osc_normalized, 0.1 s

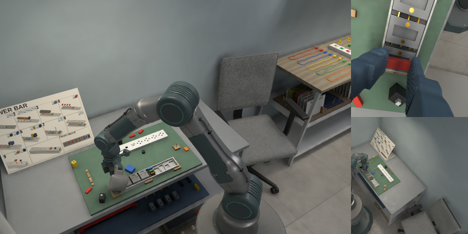R 450 286 868, -11 1 -99, -99 10 11, 30. Base. Camera -285 532 1862, 62 -46 -64, -59 -81 1

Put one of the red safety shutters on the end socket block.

[0.000, 0.000, 0.000, 0.000, 0.000, 0.000, 0.49, 0.000, 0.000, 0.000]
